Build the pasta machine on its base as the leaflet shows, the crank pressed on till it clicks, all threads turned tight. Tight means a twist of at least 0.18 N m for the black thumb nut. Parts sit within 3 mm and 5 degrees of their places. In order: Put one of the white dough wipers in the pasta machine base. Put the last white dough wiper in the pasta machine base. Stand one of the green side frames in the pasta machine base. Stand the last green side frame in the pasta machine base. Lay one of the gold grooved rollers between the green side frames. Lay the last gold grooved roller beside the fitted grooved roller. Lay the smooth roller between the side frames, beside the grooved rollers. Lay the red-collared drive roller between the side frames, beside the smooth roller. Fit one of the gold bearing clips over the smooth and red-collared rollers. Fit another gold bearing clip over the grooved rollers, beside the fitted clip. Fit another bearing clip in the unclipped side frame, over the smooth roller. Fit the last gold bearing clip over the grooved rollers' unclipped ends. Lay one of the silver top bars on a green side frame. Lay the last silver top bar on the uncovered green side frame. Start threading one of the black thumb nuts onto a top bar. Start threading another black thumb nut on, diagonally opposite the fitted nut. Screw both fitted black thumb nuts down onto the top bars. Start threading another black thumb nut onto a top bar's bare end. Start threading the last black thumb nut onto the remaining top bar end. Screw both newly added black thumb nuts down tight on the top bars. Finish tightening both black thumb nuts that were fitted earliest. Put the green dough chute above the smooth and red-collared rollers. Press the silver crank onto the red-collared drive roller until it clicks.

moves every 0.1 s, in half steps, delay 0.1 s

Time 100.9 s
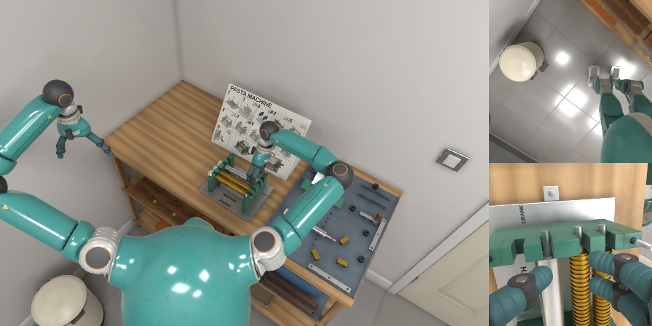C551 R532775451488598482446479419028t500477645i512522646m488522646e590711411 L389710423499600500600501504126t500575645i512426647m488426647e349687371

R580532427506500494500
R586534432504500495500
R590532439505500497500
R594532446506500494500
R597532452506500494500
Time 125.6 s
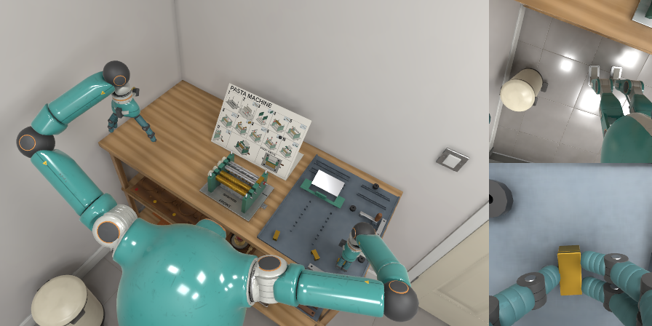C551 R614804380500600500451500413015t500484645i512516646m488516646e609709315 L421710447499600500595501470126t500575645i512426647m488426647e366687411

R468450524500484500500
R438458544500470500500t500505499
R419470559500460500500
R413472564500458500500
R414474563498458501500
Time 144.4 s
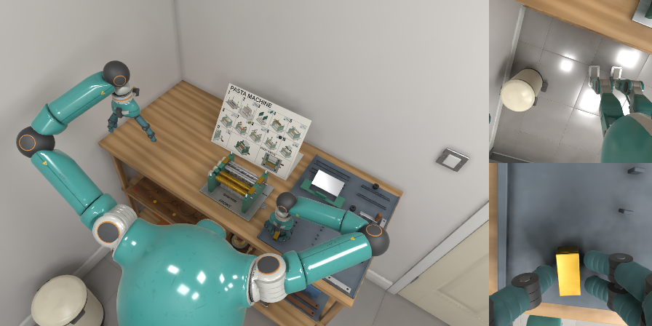C551 R553804406500600500592500462020t500480645i512518647m488518647e610724363 L421710447499600500595501470126t500575645i512426647m488426647e366687411

Rt500505500i500495500m500494500
Rt500501500i500499500m500498499
Rt500504498i500497499m500497498
Rt500506497i500496498m500495497
R498496501m500495498
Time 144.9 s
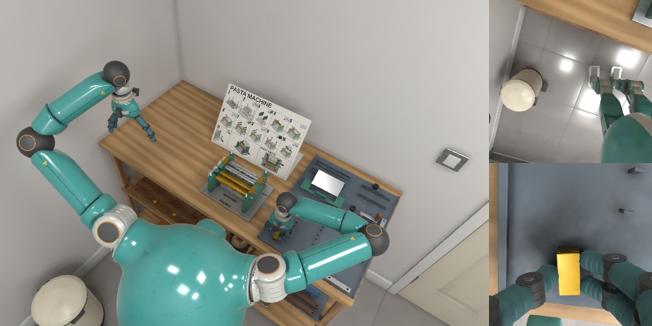C551 R553804406500600500592500462015t500482646i512515647m488514647e610724363 L421710447499600500595501470126t500575645i512426647m488426647e366687411

R489472504t500506498i500495498e495480508
R475448508500502500500
R443446518500504500500
R412456528500504500500
R396462533500506500500
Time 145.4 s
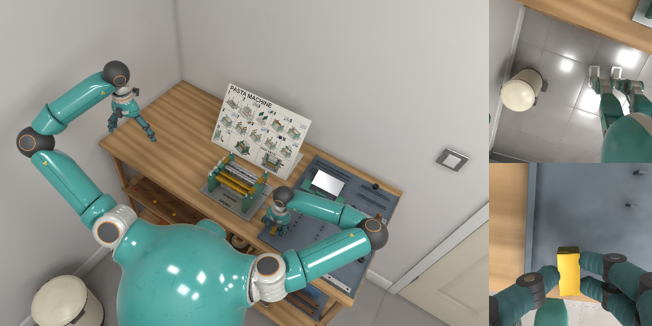C551 R544795409500600500592500460014t500483645i512514647m488514647e605720373 L421710447499600500595501470126t500575645i512426647m488426647e366687411

R397464534500506500500e433488599
R401464537500506500500e426482591
R402462543500506500500e422482584
R407462551498506501500e421484574
R416460562498506501500
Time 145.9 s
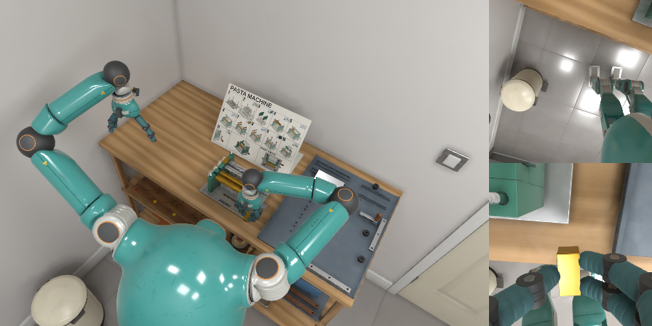C551 R520786418501600500590499456014t500483645i512514647m488514647e590717394 L421710447499600500595501470126t500575645i512426647m488426647e366687411

R426460575501508502500
R435460581501508502500
R446460589500506500500
R455462595500506500500
R460464601
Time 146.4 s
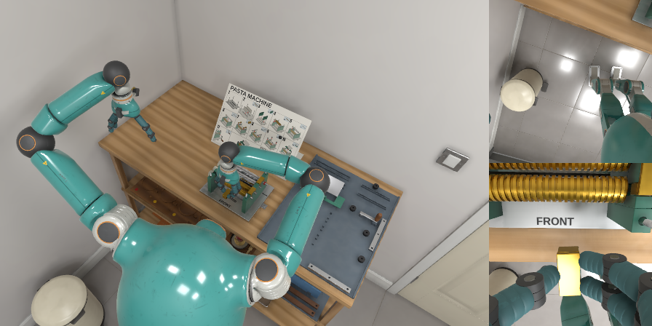C551 R500774441500600498586499450014t500483645i512514647m488514647e564713409 L421710447499600500595501470126t500575645i512426647m488426647e366687411

R466466602503506501500
R468478601503506501500
R471498595502506499500
R482534562502504499500
R492558526
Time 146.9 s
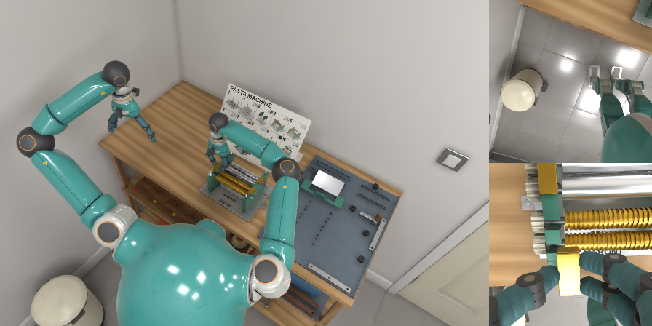C551 R490770466500600498584499445014t500483645i512514647m488514647e543715415 L421710447499600500595501470126t500575645i512426647m488426647e366687411

R503546505
R503516501
hold
hold
hold
